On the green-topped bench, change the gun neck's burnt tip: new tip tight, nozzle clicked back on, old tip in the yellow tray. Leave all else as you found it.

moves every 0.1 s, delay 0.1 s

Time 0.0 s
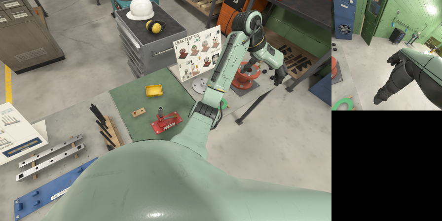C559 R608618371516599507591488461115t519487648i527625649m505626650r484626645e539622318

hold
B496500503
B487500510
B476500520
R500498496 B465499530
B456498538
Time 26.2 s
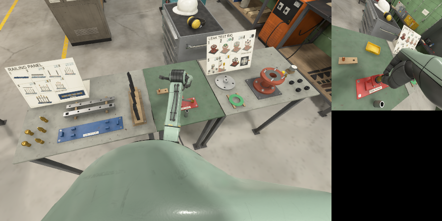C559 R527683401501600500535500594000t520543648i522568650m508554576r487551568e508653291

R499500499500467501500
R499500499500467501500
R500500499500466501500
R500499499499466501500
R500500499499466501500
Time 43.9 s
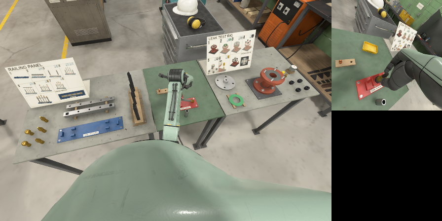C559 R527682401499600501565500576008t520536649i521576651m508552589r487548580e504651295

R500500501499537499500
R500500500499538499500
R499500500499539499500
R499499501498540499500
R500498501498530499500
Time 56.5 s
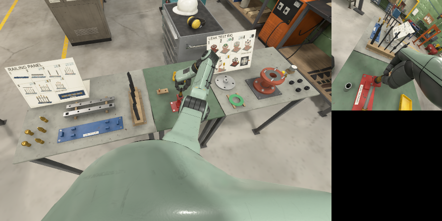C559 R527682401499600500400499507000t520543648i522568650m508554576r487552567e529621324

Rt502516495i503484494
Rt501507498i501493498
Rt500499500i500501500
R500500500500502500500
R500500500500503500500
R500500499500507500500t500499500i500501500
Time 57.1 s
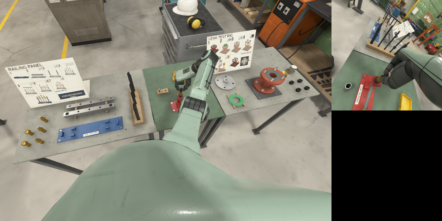C559 R527682402500600500400500508001t520541648i522570650m508554576r487552567e529621324

R500500499499513500500t500498500i500502500
R500501499499520500500t500496500i499504500
R500501500500527500500i499503500
R500500499501531500500t500498500i499503500m500499505r500498505
R500500499500534500500r500499506
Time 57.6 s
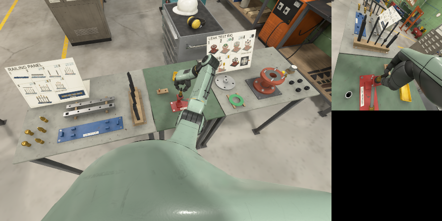C559 R527682402500600500413500549007t520537648i521574650m508553577r487551569e526635311

R499501499500537500500m500497506r500499506
R499501500500538500500i500501500m500500507r500499506
R500500500500537499500r500498505
R499500500501536499500m499502504r500498504
R499501500501535499500m499500503
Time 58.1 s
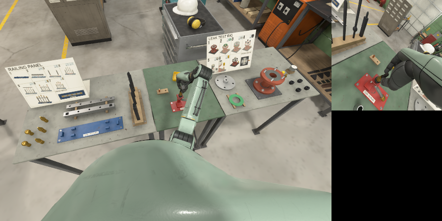C559 R527682401500600499460500592008t520537648i521576650m508552587r487549578e519647299

R500501500500535499500m500500502r500500502
R500500500500535499500m500500502r500500501
R499501500500534499500
R499501501500534499500
R499501500500534499500
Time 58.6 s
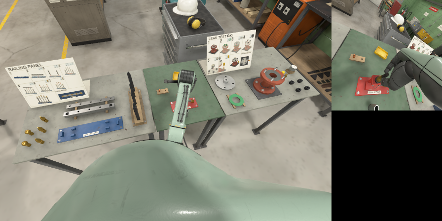C559 R527682402499600500532500595008t520537648i521576650m508552590r487548580e508653291

R499500500499535499500
R499500500499535499500
R500501501499536499500
R500501501499537499500
R499500501499538499500
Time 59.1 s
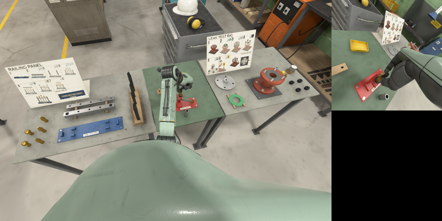C559 R527682401499600501581500558008t520537648i521576650m508552590r487548580e503651296

R499500500499539499500
R499500500498540500500
R499500500498534500500
R500499500498518499500
hold
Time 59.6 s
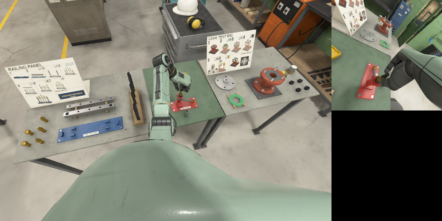C559 R527682401500600501600500494008t520537648i521576650m508552590r487548580e499638313

hold
R500499499500500500500
hold
Rt500502500i500497500
Rt499504500i500495500
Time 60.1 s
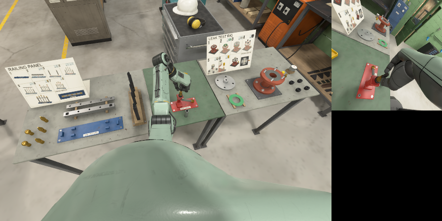C559 R527682401500600500600500493008t520537648i521576650m508552590r487548580e498638314

hold
Rt500503500i501495500
Rt500503500i500495500
Rt500503500i500495500
Rt500501500i500497499
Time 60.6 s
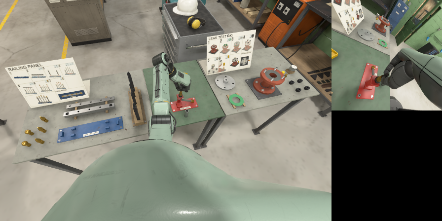C559 R527682401500600500600500493001t519541649i521570651m508552590r487548580e498638314

Rt501508497i502490496m500500498r500500498
Rt502515495i503484494m500499496r500500496
Rt502519493i503481492
R499499500500494500500t502518494m500500496r500500496
R499500500500478500500i503481493m500500496r500500497
R499500500500465500500m500500496r500500497
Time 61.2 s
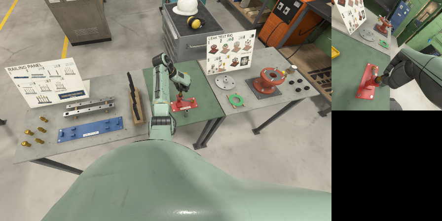C559 R527682401500600500600500509000t519543648i522568650m508552584r487548574e499641310

R499499500500461501500m500500496r500501497
R500500500500461501500
R500500500501462500500m500500496r500501497
R500500499501463500500
R499500499501464501500m500501497r500501497
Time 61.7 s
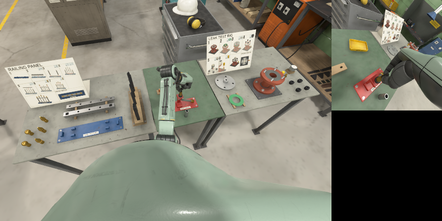C559 R527682401501600499568500573000t519543648i522568650m508552578r487550570e504651295

R499500500500465501500
R500500500500466501500
R500500499501467501500m500501499r500502499
R500500499501467501500
R500500500500467501500
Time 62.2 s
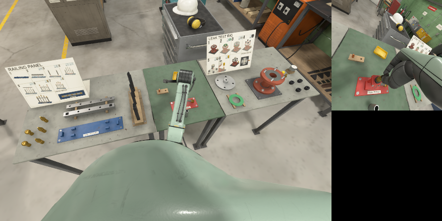C559 R527682401501600500509499600000t519543648i522568650m508554576r487552567e511652291

R500500500499466501500
R500500499500465500500
R500500499500465500500
R500500500499464501500
R500500500499463501500
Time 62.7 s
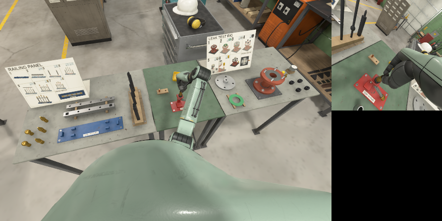C559 R527682402501600500444500583000t519543648i522568650m508554576r487552567e520646301

R500500500500463501500
R500500500499463500500
R500500500499465500500
R500500500500469500500
R500500500500472500500
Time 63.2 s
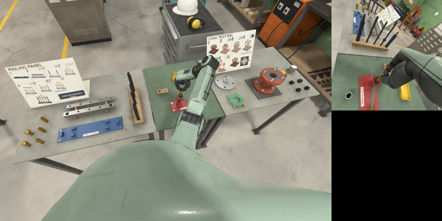C559 R527682401500600501404500530000t519543648i522568650m508554576r487552567e528630317

R500500500499475500500
R500500500499486500500
R500500500500496500500
hold
hold
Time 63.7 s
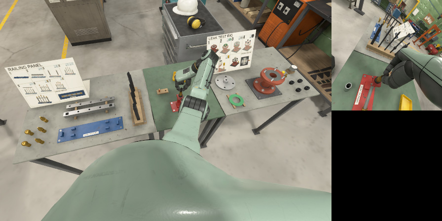C559 R527682401499600500400499506000t519543648i522568650m508554576r487552567e529620324

R500500500
hold
R500499499
hold
hold
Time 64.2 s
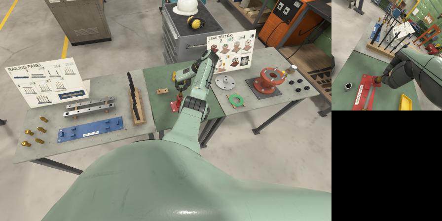C559 R527682401499600500400499507000t519543648i522568650m508554576r487552567e529621324

Rt502513496i502487495
Rt501504499i501496499
R500499499500502499500t500499500i500501500
R500499499500504499500
R500500499500509500500t500499500
R500500500500515500500i500500499
R500500500500522500500t500497500i499503500
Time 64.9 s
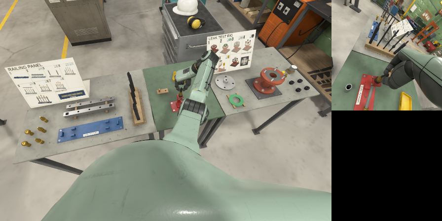C559 R527682401500600500402500517002t518541648i522570650m508554576r487552567e528626319

R500500500500529500500t501494500i499507500m500500502r500498504
R500500499500532500500i499507500m500498508r500498506
R500500499501535500500t501498500i500503500m500499505r500499506
R500501500501537500500t500501500m500499508r500499507
R500501500500538500500i500499500m500500506r500499506
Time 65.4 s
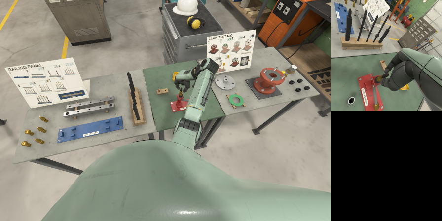C559 R527682401500600500428500570010t519536648i521577650m508553582r487550574e522643303

R499500500500537500500m500500506r500498505
R499500500500535499500
R499501500500535499500m500500502
R499501500501535499500
R500501500500534499500
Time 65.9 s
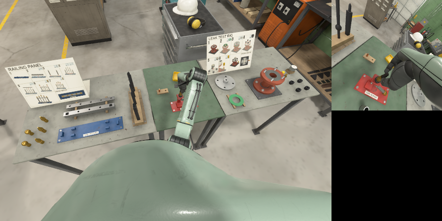C559 R527682401499600499484500599008t519537648i521576650m508552589r487548580e515651294

R500500500500534499500
R499500501500534499500
R499501501500534499500
R500501501499535499500
R499501500499536499500
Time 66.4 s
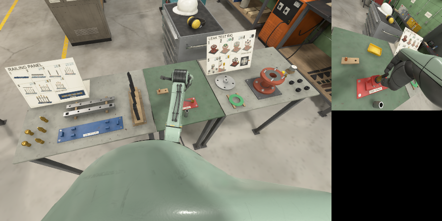C559 R527682401499600501554500584008t519537648i521576650m508552590r487548580e505652293

R499500500499537499500
R500500500499537499500
R500500501499538499500
R499500501498539499500
R499500501498540499500
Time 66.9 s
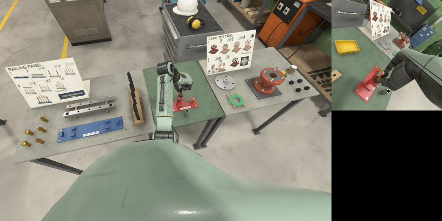C559 R528682401499600502596500528008t519537648i521576650m508552590r487548580e500644306

R499499500498530499500
R499499499499513500500
R500499499
hold
Rt500499500i500499500
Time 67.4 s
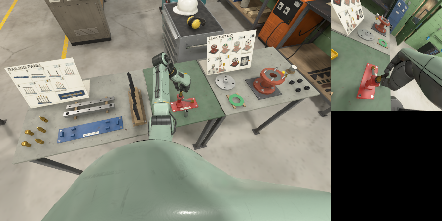C559 R527682401500600501600500493008t519537648i521576650m508552590r487548580e499638314

Rt500503500i500496500
Rt500504500i500495500
Ri500494500
Rt500504500i501494500
Rt500503500i501494500
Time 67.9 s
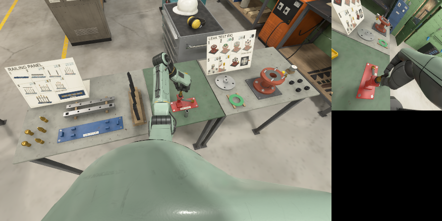C559 R527682401500600500600500494002t519540648i521571650m508552590r487548580e499638313

Rt500504500i500499499
Ri501494498m500500499
Rt501508497i502489496m500500497r500501497
Rt502513496i503484495m500499496r500500496
Rm500500496
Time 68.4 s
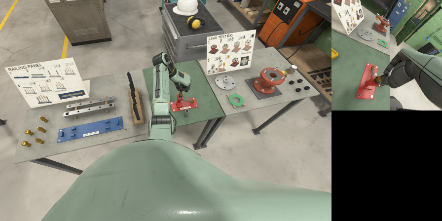C559 R528682401500600500600500494000t519542648i522568650m508552588r487549578e499638314

R499500500500489500500t501513496i502485495m500500496r500500497
R499500501500473500500m500500496r500500497
R499500500500464500500m500500496r500500497
R499500500500461500500t502513496m500500496r500501497
R500500500500461500500m500500496r500501497
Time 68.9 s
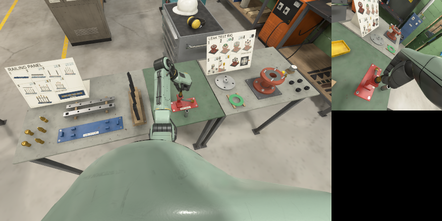C559 R527682401500600500594500534000t519543648i522568651m508552581r487548573e501647302

R500500499501462500500
R499500499501463501500m500501497r500501497
R499500499500464501500
R500501499500465501500
R499500499501466501500t502512496m500501499r500502499
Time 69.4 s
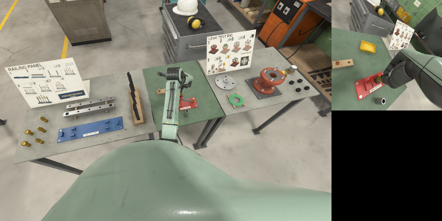C559 R527682401501600499548500588000t519543648i522568651m508553576r487550568e507653292

R499500499501467501500
R500501499500467501500
R499500499500466501500
R499500499500465501500
R500500499499464501500
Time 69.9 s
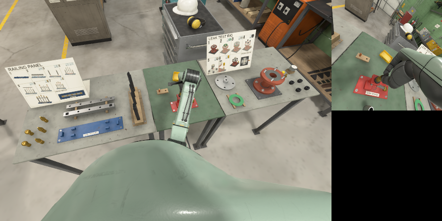C559 R527682401501600501485500599000t519543648i522568651m508554576r487552568e515650294

R500500499499463501500
R500500499499463501500
R500500499499463501500
R500500499499462501500
R500500499500463501500
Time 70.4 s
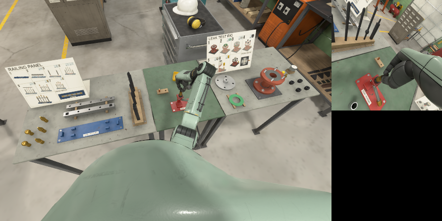C559 R527682402501600500424500565000t519543648i522568651m508554576r487552568e524639308

R500500499500467501500
R500500499499471500500
R500500499499473500500
R500499499500479500500
R500496499500490500500
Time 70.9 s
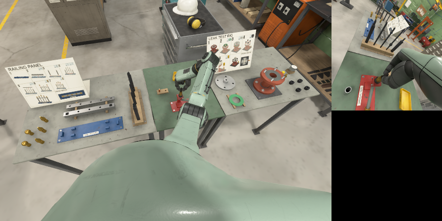C559 R527681401499600500401499512000t519542648i522568651m508554576r487552568e529622323

R500494500
R500496499500500499500
hold
R500500500
hold
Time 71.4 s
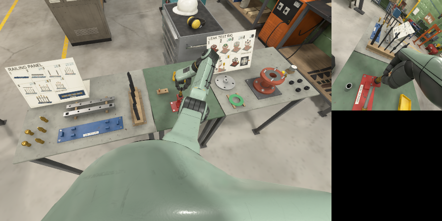C559 R527680401500600500400500507000t519542648i522568650m508554576r487552568e529621324

hold
R502493503502502498500
R505488506506504495500
R509498511510507491500
R513512516514509488500
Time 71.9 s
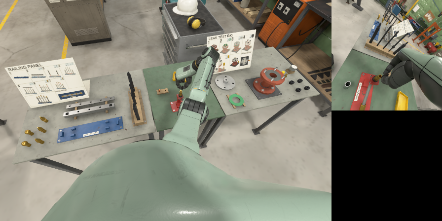C559 R529677404506600507401505511000t519542648i522568650m508554576r487552568e527626320

R516523519516510486500
R517530521516511486500
R517533521516511486500
R517532521517510485500
R516532520517510485500
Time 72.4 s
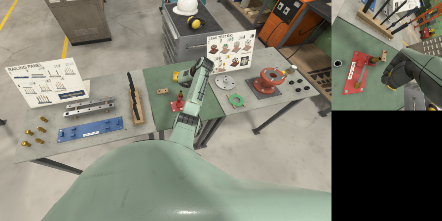C559 R538690414531591528408521532000t519542648i522568650m508554576r487552568e523636312

R515531520516510486500
R513527516513508489500t503513496
R510520512511506491500
R505511507507503494500
hold
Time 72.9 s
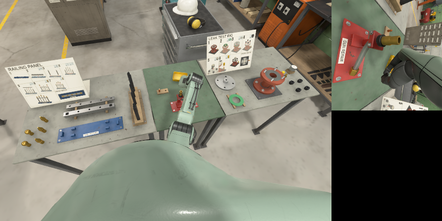C559 R547704425555573541421530553000t520542648i522568650m508554576r487552568e518642306

hold
hold
hold
B506500500
B517500500
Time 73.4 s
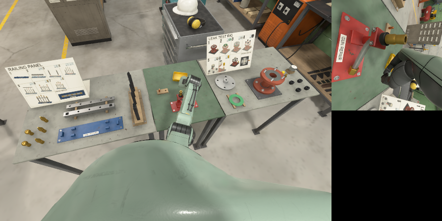C559 R548705426557571543422530554000t520542648i522568650m508554576r487552568e517642307

B530500499
B541500498
B548500498
B551500498
B552500499
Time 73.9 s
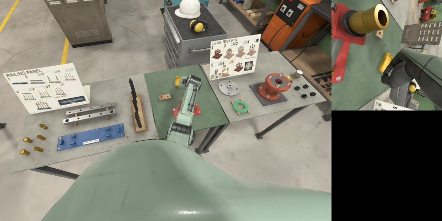C559 R548705425557571543422530554000t520542648i522568650m508554576r487552568e517642308

B548500499
B541500500
B532500500
B519500500
hold
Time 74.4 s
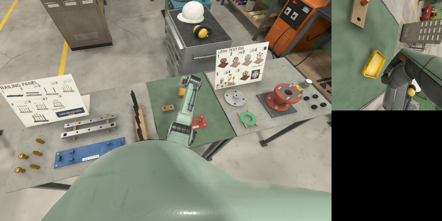C559 R548705425557571542422530554000t520542648i522568650m508554576r487552568e518642305

hold
R501497496
hold
hold
hold
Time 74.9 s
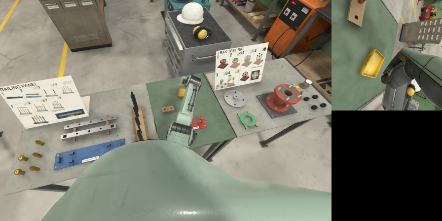C559 R548705426557571543422530554000t520542648i522568650m508554576r487552568e517642306

hold
hold
hold
hold
R500506501
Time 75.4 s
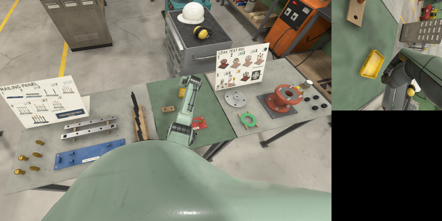C559 R548705426557571543422530554000t520542648i522568650m508554576r487552568e517642306

R500512501
R500517501
R500519501
R500521501
R500522502
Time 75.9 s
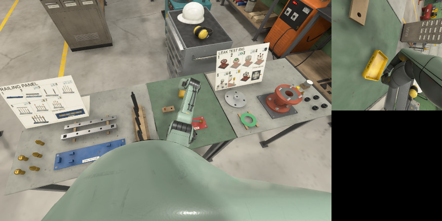C559 R548712426557571542422530554000t520542648i522568650m508554576r487552568e518641308

R500522502
R500521502
R499517500
R499511500500501500500
R500506500
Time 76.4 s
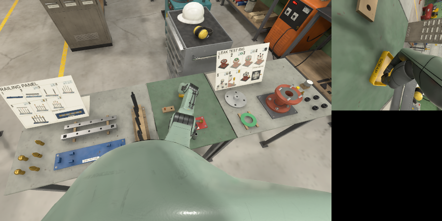C559 R548724427557571542422530554000t520542648i522568650m508554576r487552568e520635314

hold
hold
Rt502510497i502489496
Rt500503499i500496499
Rt500499500i500501500
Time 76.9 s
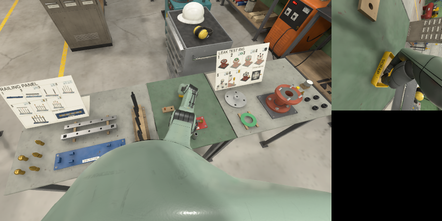C559 R548725427557570542422530555000t520542648i522568650m508554576r487552568e520633316

hold
Ri500501500
Rt500499500
Rt500497500i499503500
Rt500493500i499509499m500498503r500498503
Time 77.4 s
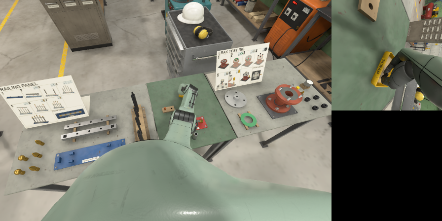C559 R548725427557570542422530555003t520540649i521570651m508554576r487552568e520633316

Rt500493500m500499504r500499506
Rt500496500i499505500m500499509r500499506
R499498500500500501500t500500501m500500506r500499507
R498489499498499503500t500501500m500500503r500498505
R496478496497499504500m500500503r500498504
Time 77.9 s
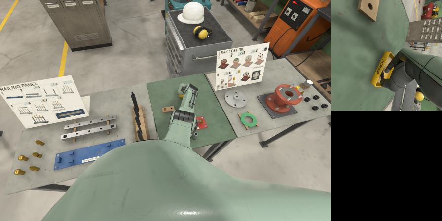C559 R548725427557571542422530555013t519533649i520578650m508552584r487550575e520633316

R488474490495499507500r500499502
R481474486492499511500r500500502
R474480482491499513500m499500503
R468490477490498514500
R464497475489498515500
